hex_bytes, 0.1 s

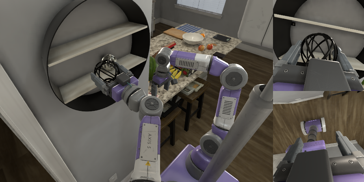R 124 631 690, 0 100 0, 72 0 69, 94. L -115 353 497, -68 -14 72, 72 0 69, 89. Camera 2006, -1 67 74, 100 1 0

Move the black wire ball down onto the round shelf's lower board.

80080080080080080000075276689E8008008001A5
